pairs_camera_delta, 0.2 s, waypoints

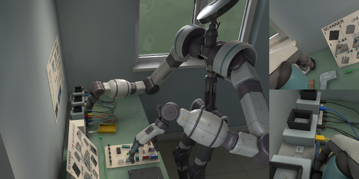R -366 176 1898, -39 91 11, 0 -11 99, 0, tips 21 45 132, 27 71 136, 9 56 78. L 49 309 1214, -1 87 48, 89 -22 40, 119, tips 21 13 152, 30 -130 154, 6 -130 154. Base. Camera 1911, 1 -87 -49

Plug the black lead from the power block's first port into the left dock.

R: position x=+0 y=+0 z=-1 rotation rx=+0.0 ry=-0.1 rz=-0.1 grip=+1 thumb thumb_x=+3 thumb_y=+11 thumb_z=-5 index index_x=+2 index_y=-12 index_z=-7 middle middle_x=+0 middle_y=-1 middle_z=+0 | L: position x=+0 y=+1 z=+1 thumb thumb_x=+0 thumb_y=+0 thumb_z=+0 middle middle_x=+0 middle_y=+0 middle_z=+0 | base forward=+0 left=+0 turn_left=+0.0
